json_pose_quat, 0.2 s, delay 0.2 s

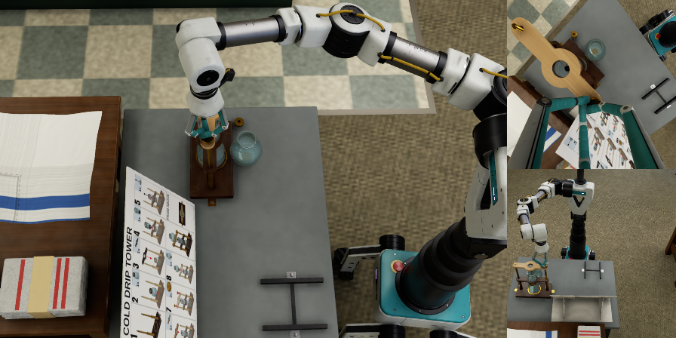R 711 -125 311, 0 0 -100, -42 91 0, 16, tips 0 -10 197, -16 -1 189, -7 -16 192. Camera 561 590 1614, 2 -44 -90, -99 -10 3
{"arm": {"position": [0.711, -0.125, 0.311], "rotation": [0.000, -0.215, 0.977, 0.000], "gripper": 0.016, "thumb": [0.000, -0.010, 0.197], "index": [-0.016, -0.001, 0.189], "middle": [-0.007, -0.016, 0.192]}}

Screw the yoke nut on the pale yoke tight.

{"arm": {"position": [0.707, -0.117, 0.313], "rotation": [-0.005, -0.219, 0.976, 0.000], "gripper": 0.035, "thumb": [0.000, -0.028, 0.199], "index": [0.021, 0.016, 0.199], "middle": [-0.025, 0.010, 0.199]}}
